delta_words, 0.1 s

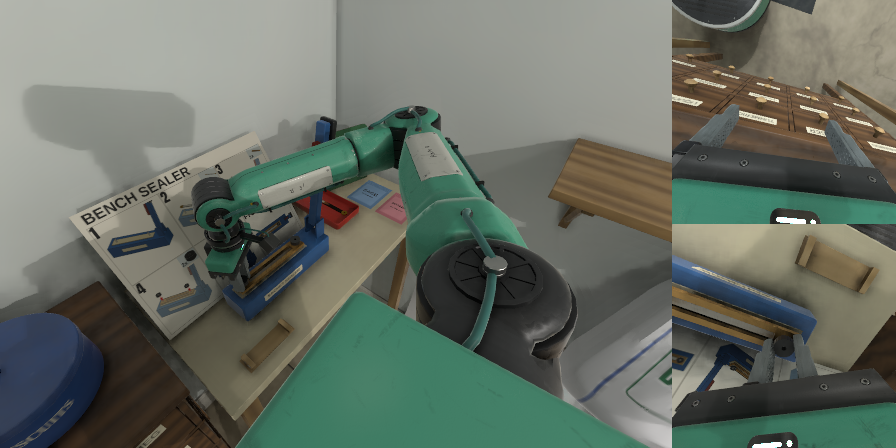R -197 539 403, 1 100 0, -13 0 -99, 24. L -511 479 -245, 0 100 0, -56 0 -83, 110. Base. Head -56 43. Camera 628, 1 68 73, 100 -1 0

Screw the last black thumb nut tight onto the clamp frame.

R down 2 near 1 cw 25 close 6 L right 0 tipaway 0 B500500500 E500500
